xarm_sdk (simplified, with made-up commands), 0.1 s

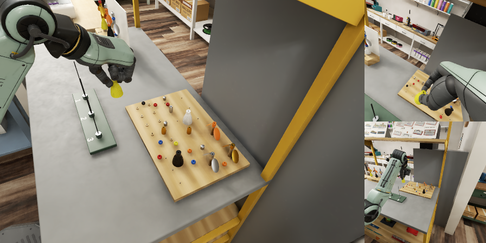R 602 -76 212, 7 23 -97, 99 -12 5, 0, tips 20 42 148, 22 70 150, 8 54 76, -13 51 67. Base. Camera 408 -552 570, 48 51 -72, 77 -64 6
arm.set_servo_cartesian([601.7, -76.1, 212.0, 177.3, -13.9, 83.9])
arm.set_gripper_position(2)
arm.move_thumb(19.5, 42.5, 148.2)
arm.move_index(21.9, 69.7, 149.6)
arm.move_middle(8.2, 54.0, 76.0)
arm.move_ring(-13.4, 51.5, 67.4)
base.move(0.0, 0.0, 0.0)

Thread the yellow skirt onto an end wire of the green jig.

arm.set_servo_cartesian([594.1, -24.4, 223.9, 177.6, -14.3, 86.8])
arm.set_gripper_position(0)
arm.move_thumb(21.1, 54.4, 144.6)
arm.move_index(23.5, 60.0, 146.8)
arm.move_middle(8.2, 53.2, 76.5)
arm.move_ring(-13.4, 50.6, 67.9)
base.move(0.1, 0.0, 0.0)
